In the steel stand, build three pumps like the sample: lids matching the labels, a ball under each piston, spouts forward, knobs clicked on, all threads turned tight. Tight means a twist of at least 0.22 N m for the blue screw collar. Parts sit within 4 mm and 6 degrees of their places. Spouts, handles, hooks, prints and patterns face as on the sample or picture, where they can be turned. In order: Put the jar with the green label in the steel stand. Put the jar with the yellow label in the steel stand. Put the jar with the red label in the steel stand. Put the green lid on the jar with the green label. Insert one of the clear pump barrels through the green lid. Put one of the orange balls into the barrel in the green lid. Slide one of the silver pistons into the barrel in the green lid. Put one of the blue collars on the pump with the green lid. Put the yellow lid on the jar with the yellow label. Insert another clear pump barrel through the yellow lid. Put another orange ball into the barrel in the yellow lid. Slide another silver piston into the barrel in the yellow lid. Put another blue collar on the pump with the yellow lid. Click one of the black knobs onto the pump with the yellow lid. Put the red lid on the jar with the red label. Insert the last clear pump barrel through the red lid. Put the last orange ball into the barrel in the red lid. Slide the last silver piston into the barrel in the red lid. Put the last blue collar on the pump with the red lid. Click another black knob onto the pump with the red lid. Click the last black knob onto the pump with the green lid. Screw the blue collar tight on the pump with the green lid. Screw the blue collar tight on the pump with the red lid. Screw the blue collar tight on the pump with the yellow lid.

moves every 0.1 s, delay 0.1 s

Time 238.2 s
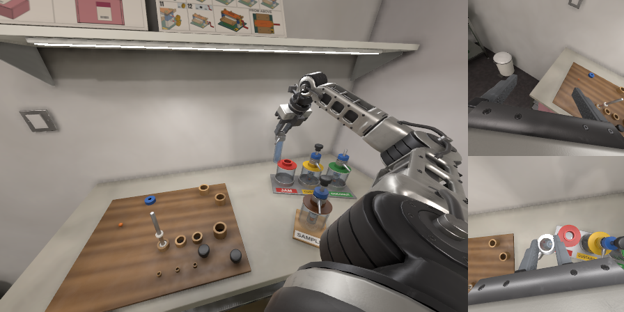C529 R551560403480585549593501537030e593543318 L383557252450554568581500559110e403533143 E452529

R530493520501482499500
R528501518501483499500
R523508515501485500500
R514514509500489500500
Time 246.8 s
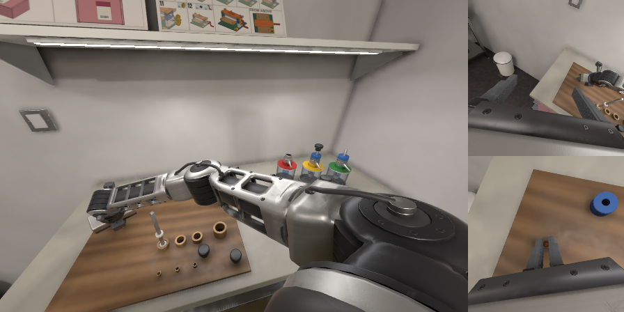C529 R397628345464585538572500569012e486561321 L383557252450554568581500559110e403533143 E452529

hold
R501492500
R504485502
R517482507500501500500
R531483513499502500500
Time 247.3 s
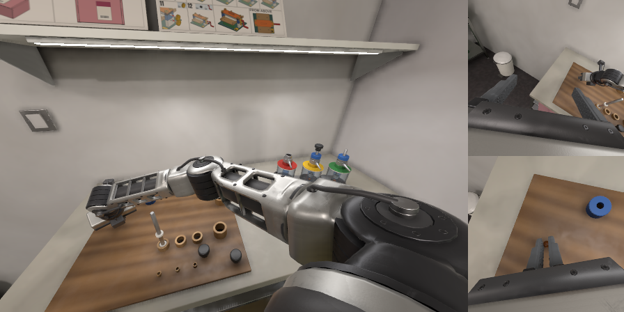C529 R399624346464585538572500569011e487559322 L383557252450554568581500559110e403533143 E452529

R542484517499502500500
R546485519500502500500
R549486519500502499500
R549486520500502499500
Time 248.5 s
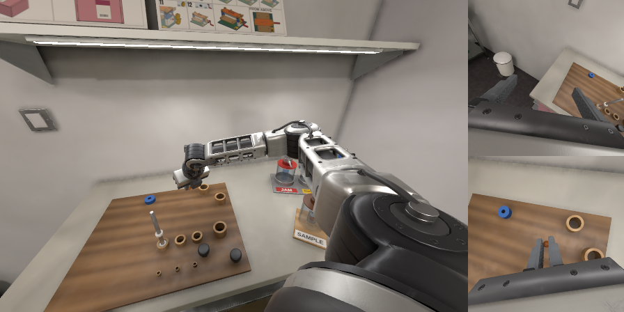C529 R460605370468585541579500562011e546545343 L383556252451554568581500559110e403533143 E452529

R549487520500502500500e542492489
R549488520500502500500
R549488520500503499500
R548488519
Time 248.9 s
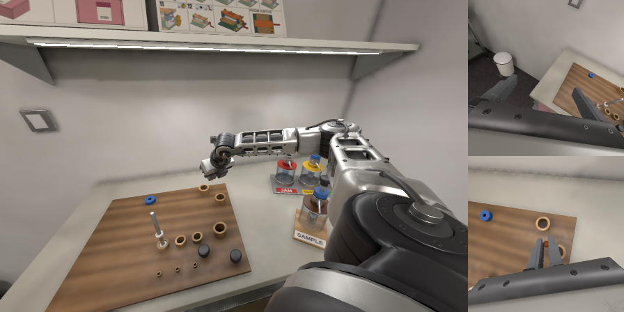C529 R481600379469585542581500559011e565543338 L383557252450554568581500559110e403534143 E452529

R548487519500502500500
R549487520500503500500
R549488520
R548488520500502500500
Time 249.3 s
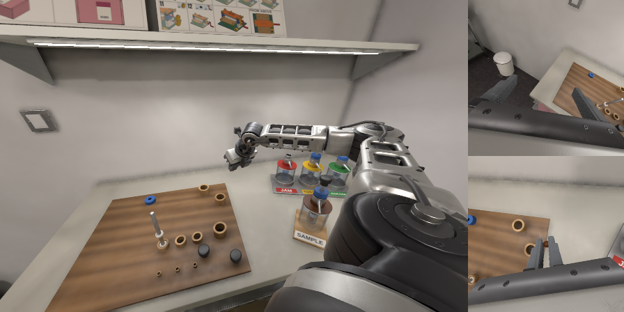C529 R503595387471585543583500556011e580543330 L383557252450554568581500559110e403534143 E452529

R549487520500503500500
R549487520
R549488520500502500500
R548488520500503500500e512502487
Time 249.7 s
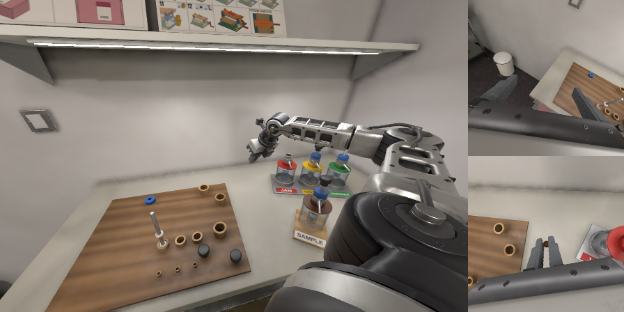C529 R521590395472585544584500554011e590542322 L383557252450554568581500559110e403534143 E452529

R549489519e510503489
R549490519500502499500e506503491
R549491520501502500500e504502493
R549493520501503500500e502502497
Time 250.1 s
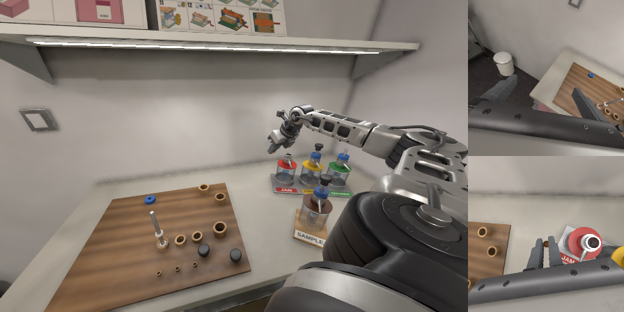C529 R545584404473585545586500551011e594543317 L383556252450554568581500559110e403533143 E452529

R546498519
R540503516500502499500
R526509511
R512512505
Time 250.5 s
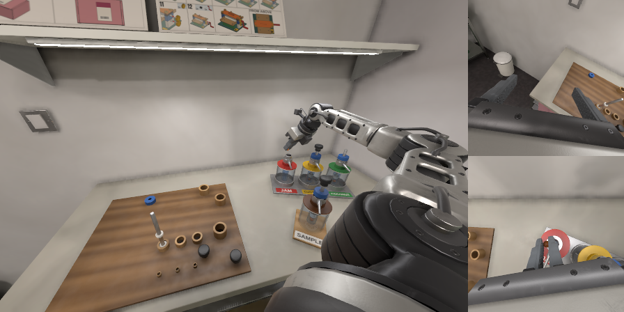C529 R564584412475585546588500548011e595544316 L383557252450554568581500559110e403534143 E452529

R504509502
hold
hold
hold
R499502499
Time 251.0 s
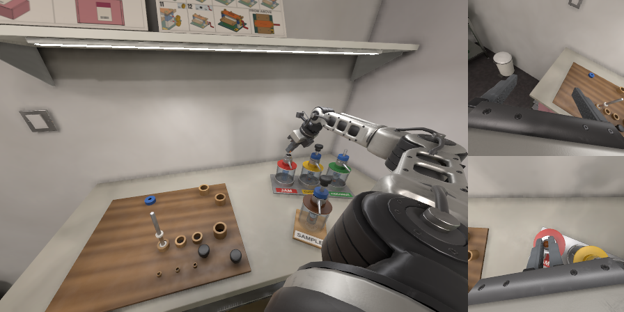C529 R566587413475585546588500548011e594544317 L383557252450554568581500559110e403534143 E452529

R499505499
R500507499
R500507499
hold
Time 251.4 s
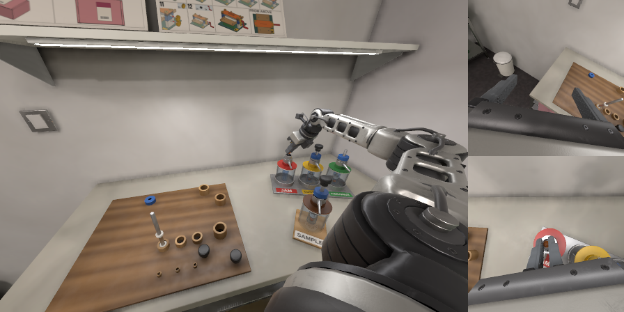C529 R566589412475585546588500548011e595544316 L383557252450554568581500559110e403534143 E452529

R500501500
hold
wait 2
R500500500500500500519
hold
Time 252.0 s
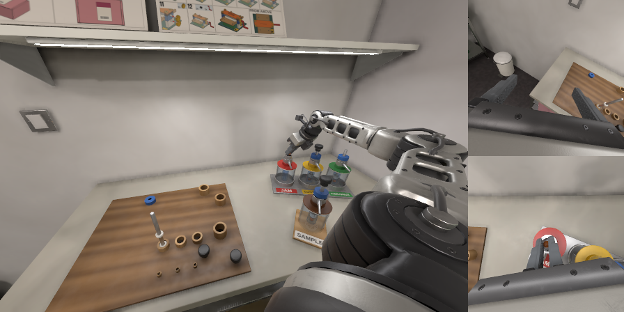C529 R566590412475585546588500548011e595544316 L383557252450554568581500559110e403534143 E452529

hold
hold
hold
hold
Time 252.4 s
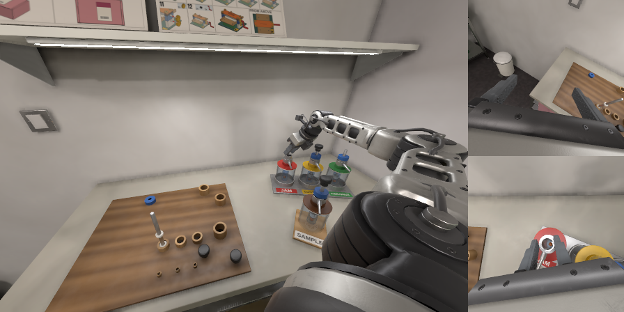C529 R566590412475585546588500548030e595544316 L383557252450554568581500559110e403534143 E452529

hold
R495491497
R489484492
R476483483
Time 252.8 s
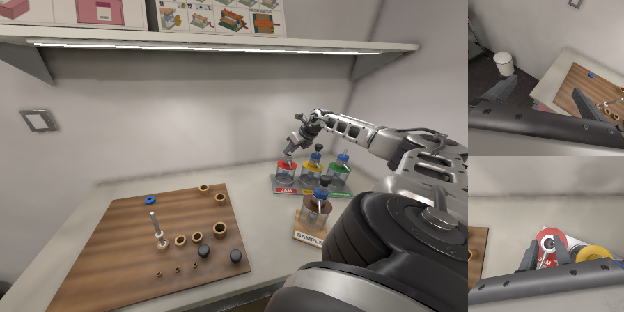C529 R565589412475585546588500548030e595544316 L383557252450554568581500559110e403534143 E452529

R464487474
R457492470e505502492
R456495469e503502496
R455497469e501502498
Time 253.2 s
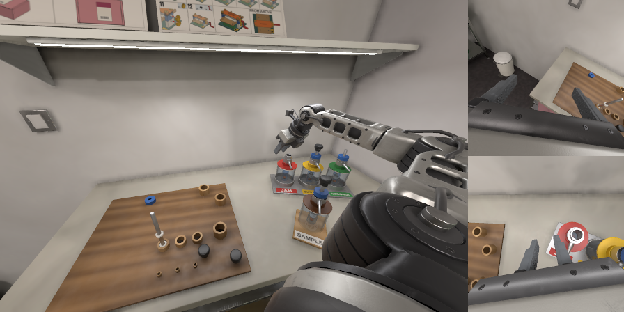C528 R549583400475585547588499548030e598543313 L383557252450554568581500559110e403534143 E452529

R455498468
R455499468
R455500469
R455501469
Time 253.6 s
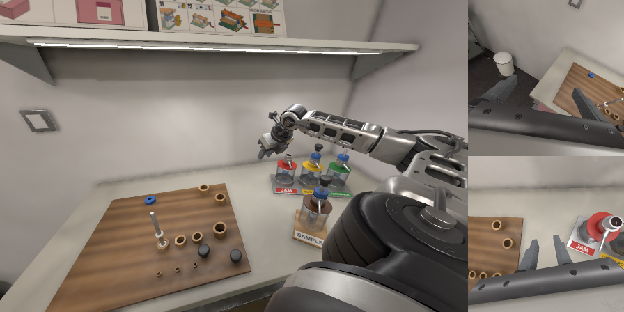C529 R529582386475585547588499548030e597543313 L383557252450554568581500559110e403534143 E452529

R456501469
R456501468
R455501468
R455501469
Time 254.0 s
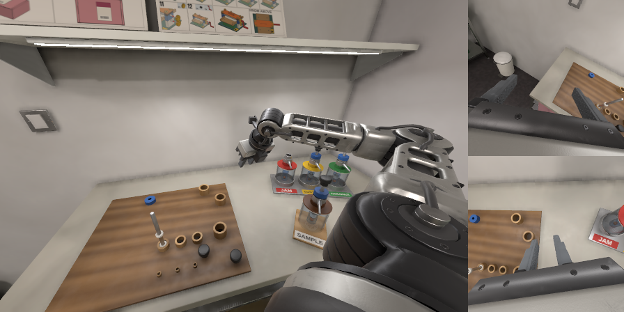C529 R509582373475585547588499548030e591542320 L383557252450554568581500559110e403534143 E452529

R456501469
R456501469
R455501469e458496527 Le500501500
R455501469
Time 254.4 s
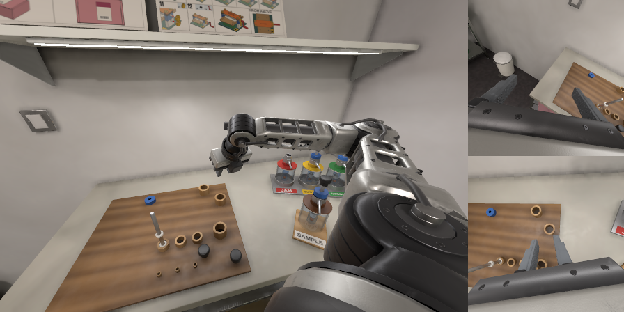C529 R490583359475585546588500548030e578542332 L383557252450554568581500559110e403534143 E452529

R456500469
R456502468
R455502468499501501500
R455502469e442496509
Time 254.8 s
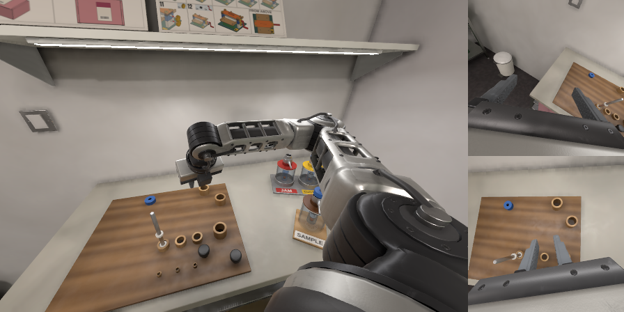C529 R470583345475585546588500548030e556540341 L383557252450554568581500559110e403534143 E452529

R456502469500500500500e442494504
R457503470
R460504472
R470506478
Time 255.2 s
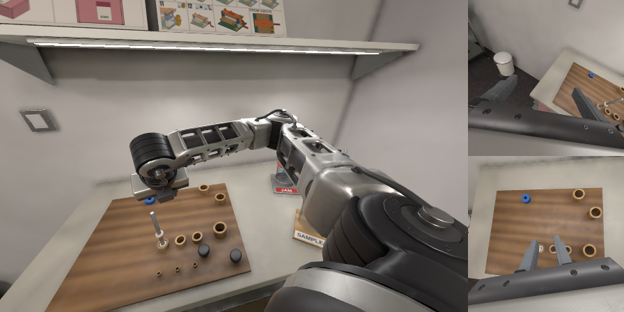C529 R451584332475585546588500547030e530539343 L383557252450554568581500559110e403534143 E452529

R480506485
R491504493
hold
R500500500
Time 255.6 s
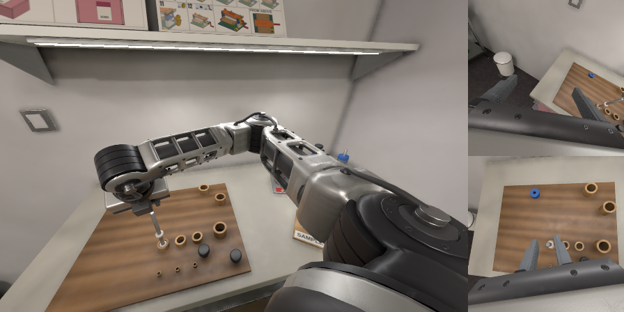C529 R444586327475585546588500547030e518540341 L383557252450554568581500559110e403534143 E452529

R500500500
R500501500
R500508500
R500515500
R500520500
R500521500
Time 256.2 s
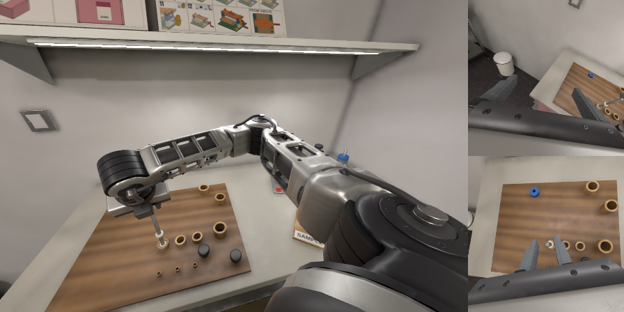C529 R444589327475585546588500547030e518542341 L383557252450554568581500559110e403534143 E452529

R500518500
R500513500
R500507499
hold
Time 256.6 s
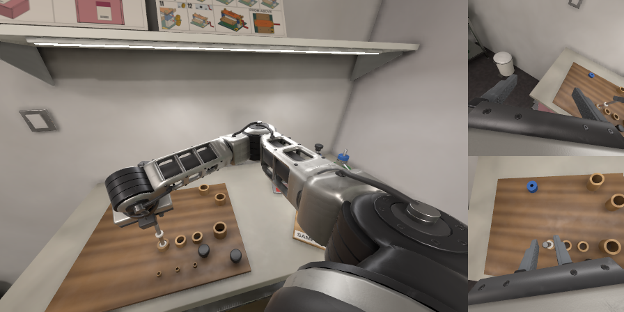C529 R444597327475585546588500547030e517545341 L383557252450554568581500559110e403534143 E452529

R500501500
R500500500500500500470
hold
hold
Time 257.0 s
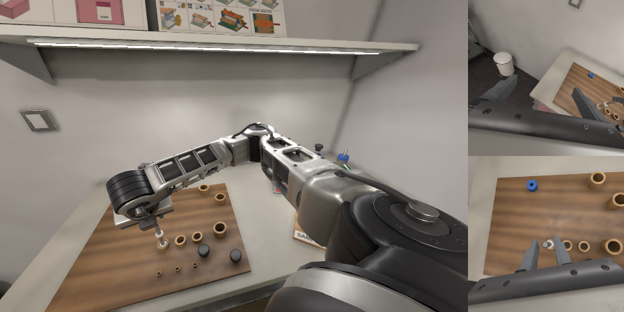C529 R444598326475585546588500547015e517546341 L383557252450554568581500559110e403534143 E452529

R500500500
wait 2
R500489500
R502479501e502487501
R509477507e512487504
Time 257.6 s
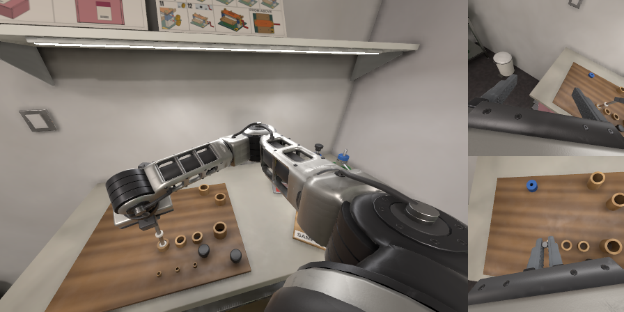C529 R444596326475585546588500547010e517545341 L383557252450554568581500559110e403534143 E452529

R519481514500501500500e523490505
R531482522500502500500e537492506
R540482528500503500500e549492505
R544483531500503500500e556494502
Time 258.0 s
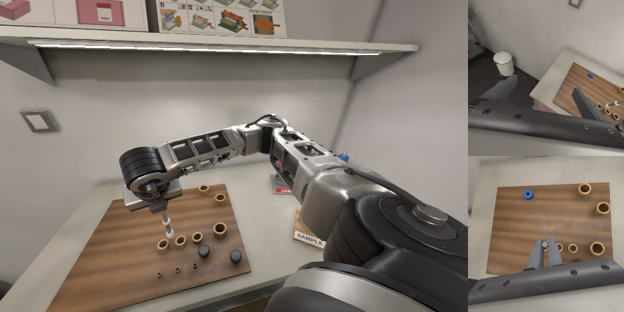C529 R452588332476585547589500546010e528541343 L383558252451554568581500559110e403534143 E452529

R544483531500503500500e555494497
R544483531500503500500
R544485531500503499500
R545485532500503499500
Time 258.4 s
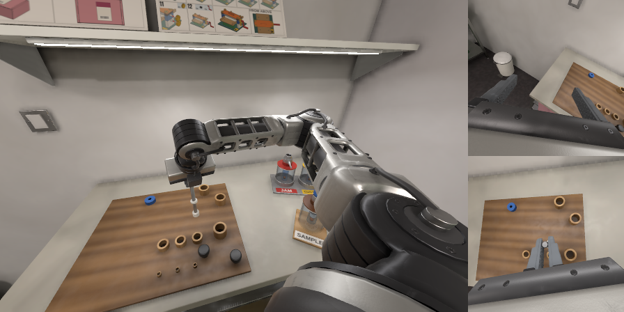C529 R471580346477585547591501542010e552538342 L383557252451554568581500559110e403534143 E452529

R544485532500503500500
R544485532500503500500
R544484532501503500500
R545484531501503500500
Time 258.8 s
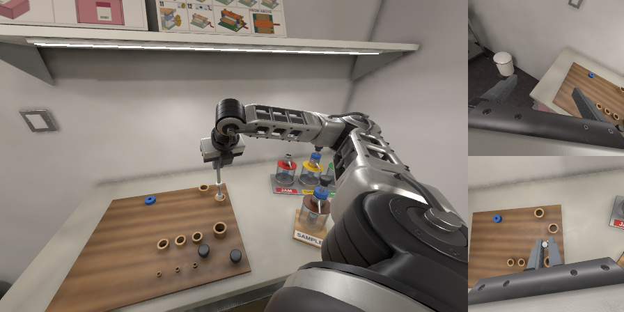C529 R491573359480585548592501538010e573539335 L383557252451554568581500559110e403534143 E452529

R545485531500503500500
R544485532500503500500
R544485532
R544485531500502500500
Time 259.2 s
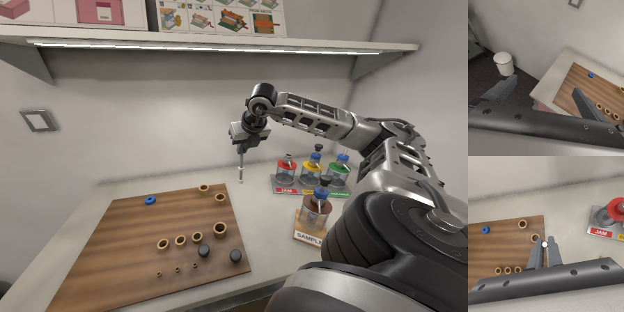C529 R510567373481585549594501534010e586541325 L383557252450554568581500559110e403534143 E452529

R545484532501503500500
R545485532501503499500e508504493
R544485532500503499500e503505496 Le500499500
R544486531500503500500
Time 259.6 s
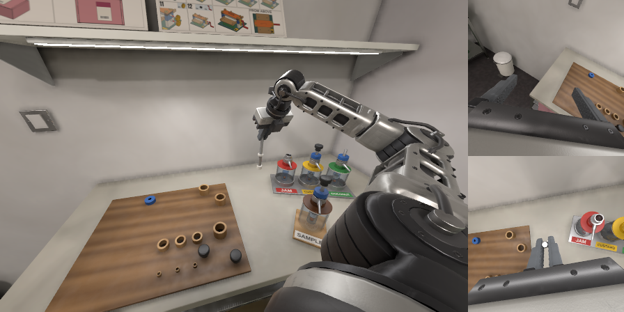C528 R530560387483585550595501531010e592542320 L383557252450554568581500559110e403534143 E452529

R545487532501503500500
R546489532501503499500
R544490532500503500500
R541494530500503500500
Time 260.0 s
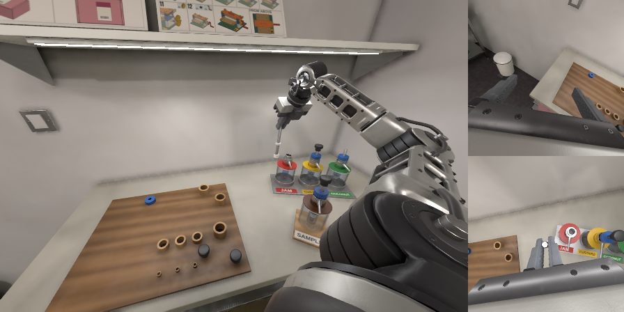C529 R550554401485585550596501527010e592542320 L383557252450554568581500559110e403534143 E452529

R537500527501503499500
R525507518501502499500
R512512509
R504509503
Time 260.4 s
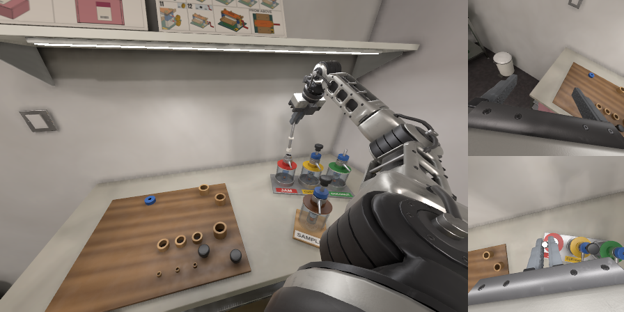C529 R565554412487585551597501523010e589541322 L383557252450554568581500559110e403534143 E452529

hold
hold
hold
R499504501500500501500
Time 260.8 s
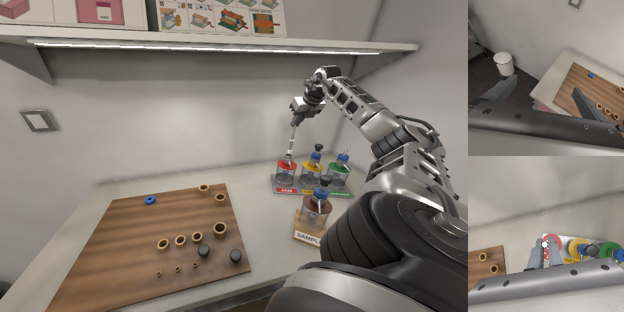C529 R566557413488585551597500523010e590541322 L383557252450554568581500559110e403534143 E452529

R499508501
R500509501
R499508500
R499505500
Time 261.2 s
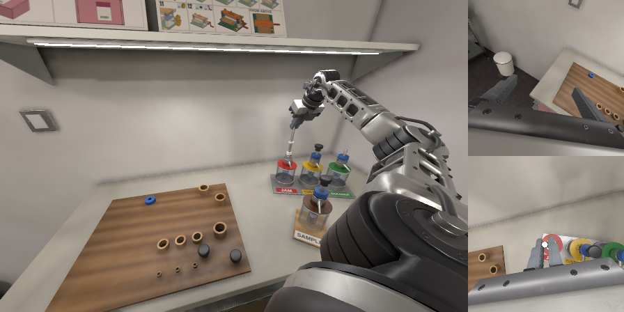C529 R566560413487585551597501523010e591542321 L383557252450554568581500559110e403534143 E452529

hold
hold
hold
R500510500
R500521500
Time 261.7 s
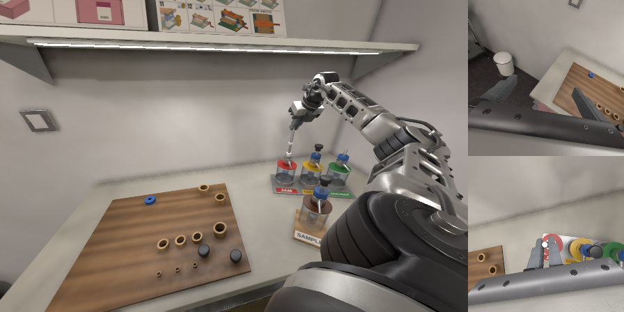C529 R566561413487585551597501523010e591542321 L383557252450554568581500559110e403534143 E452529

R500531500e507506493 Le500499500
R500537500
R500539500
R500538500
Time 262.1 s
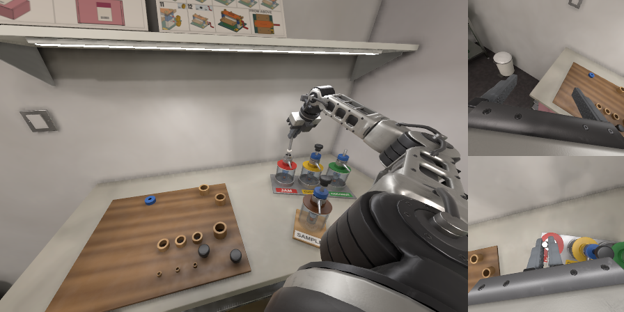C528 R566572413487585551597501523010e593544318 L383557252450554568581500559110e403533143 E452529

R500531500
R500524501
R500516500
R500511500
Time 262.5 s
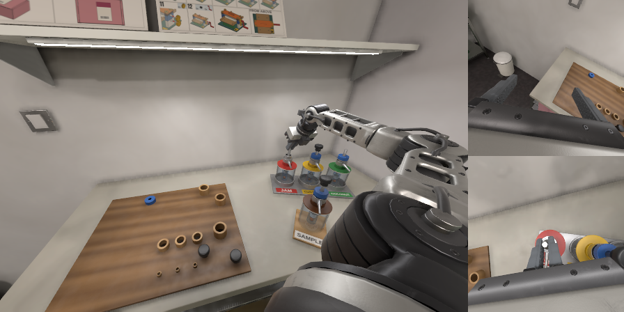C529 R566586413487585551597501523010e595544316 L383557252450554568581500559110e403533143 E452529

hold
R500502500
hold
hold
R500502501499500500517
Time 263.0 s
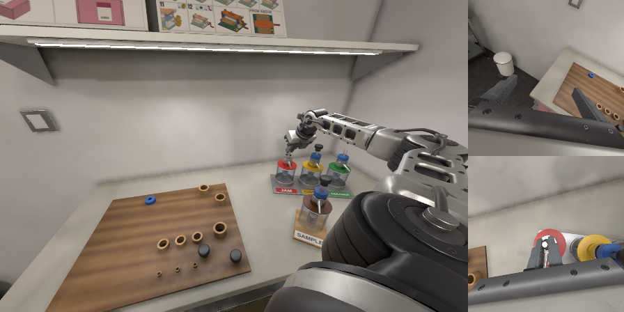C528 R566588413487585551597501523010e595544316 L383557252450554568581500559110e403533143 E452529

hold
hold
hold
hold
hold
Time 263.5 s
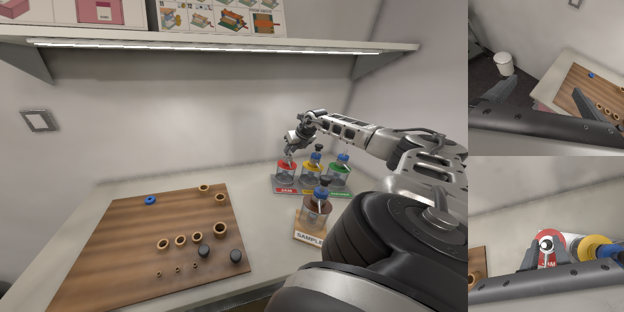C529 R566589413487585551597501523027e595544316 L383557252450554568581500559110e403533143 E452529

hold
R500488500
R499477499
R496473499
R490476498501499501536
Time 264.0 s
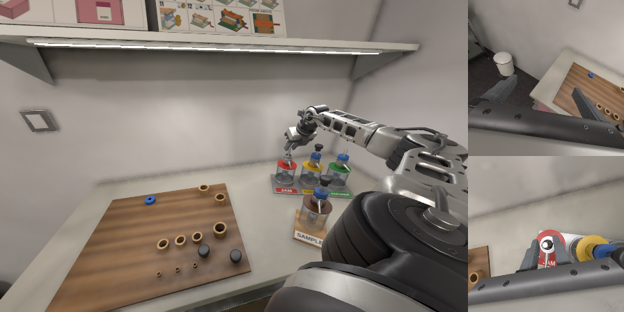C529 R566584413487585551597501523027e595543317 L383557252450554568581500559110e403533143 E452529

R475484494501497501500
R460494490500496500500
R451502489500496500500
R448506488501495501500
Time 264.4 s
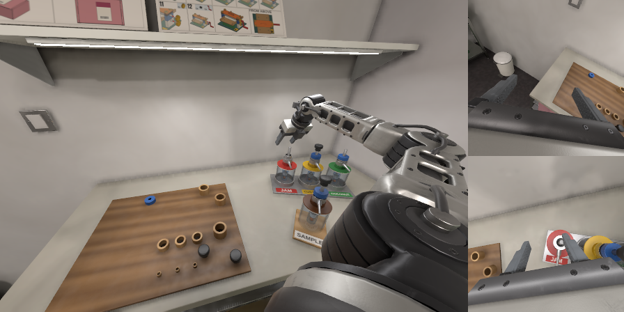C529 R556577410485585551596501527063e593543318 L383557252450554568581500559110e403533143 E452529

R447508487501495501500
R447509487501495501500
R448511488501495501500
R448512488500495501500
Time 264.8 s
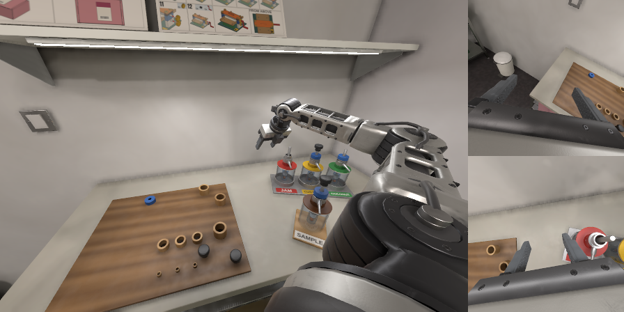C529 R533580405480584551594502533063e590542322 L383557252450554568581500559110e403533143 E452529

R448512488500495501500
R448512488501495500500
R449512488501495500500
R448512487501495501500e474498517 Le500501500
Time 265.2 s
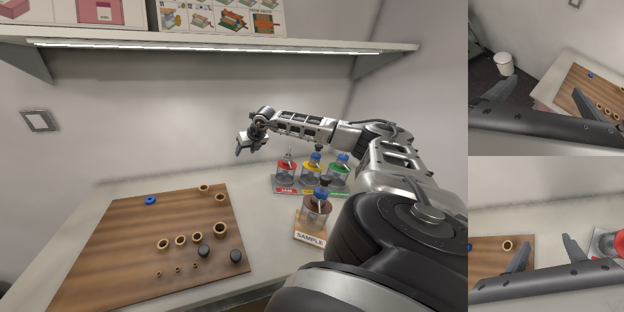C529 R510585400476583550592502540063e581542329 L383557252450554568581500559110e403533143 E452529

R448512487501495501500e471498516
R449510488502495501500e468499516
R449512488501495501500e466500515
R449512488501495501500
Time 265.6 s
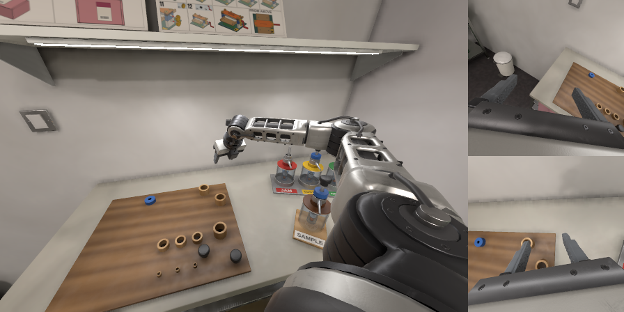C529 R487590395472582550588502547063e568542337 L383557252450554568581500559110e403534143 E452529

R449512488501495501500
R448512488502495501500
R448511487502496501500
R449512487501496501500
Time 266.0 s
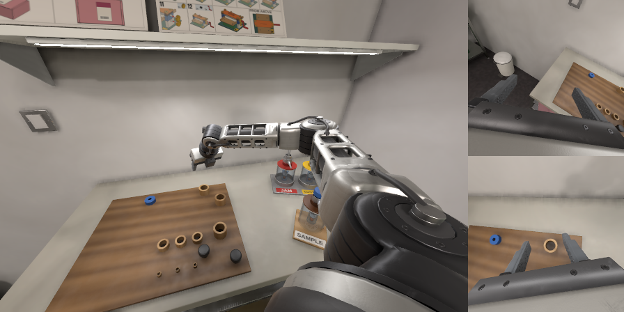C529 R465596389467581549584502554063e552543342 L383557252450554568581500559110e403534143 E452529

R449512488501495501500e455503503
R449514488502495501500
R449514488502495501500
R450517488502495501500
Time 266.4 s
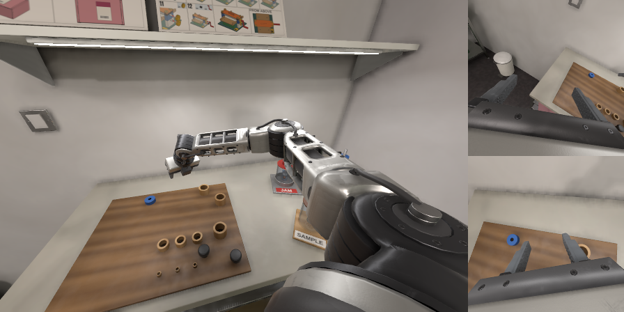C529 R442601384463579548581502559063e532545344 L383557252450554568581500559110e403534143 E452529

R451518488502495501500
R453521488502496501500
R458525490502496501500
R465527492502496501500
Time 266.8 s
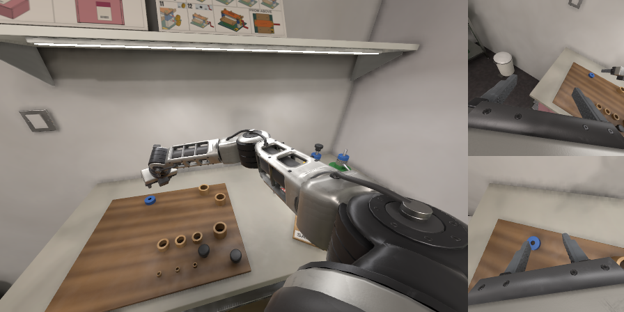C529 R421609379459578548576501565063e512551339 L383557252450554568581500559110e403534143 E452529

R477525495501497500500
R489520498501498500500
R497511500
hold
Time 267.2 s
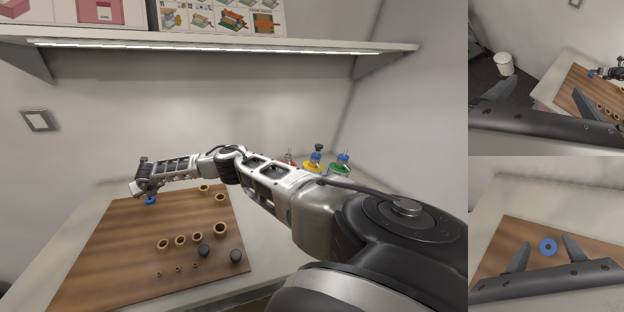C529 R410620376456577547573500568063e501557333 L383557252450554568581500559110e403534143 E452529

hold
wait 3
R501501501
hold
hold
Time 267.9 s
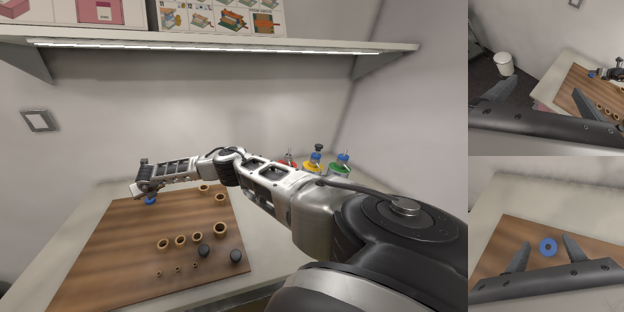C529 R410621376456576547573500568063e501558333 L383557252450554568581500559110e403534143 E452529

hold
R500508499
R500516499
R500518499
